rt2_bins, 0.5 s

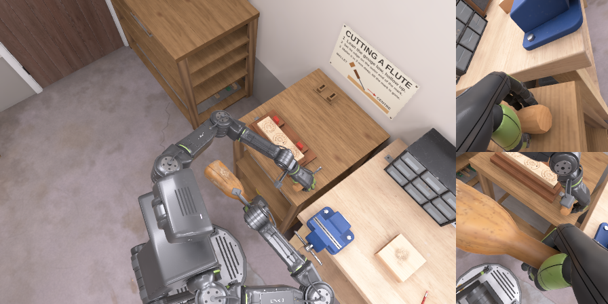R 270 34 1039, -40 14 -91, 86 41 -31, 0, tips 13 49 119, 21 44 123, 5 35 117, -11 44 118, -27 47 109. L 553 75 872, 5 2 -100, -67 74 -2, 32, tips -10 -21 120, 19 -65 124, 5 -71 126, -12 -77 122, -28 -68 109. Base. Camera 107 -254 2278, 14 39 -91, 93 -37 -2

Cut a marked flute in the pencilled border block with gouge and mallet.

0 128 128 128 128 128 128 255 128 128 128 128 128 128 128 128 128 128 128 128 128 128 128 131 133 127 128 134 76 78 147 139 132 129 112 129 127 116 128 128 122 127 128 113 127 128 128 128
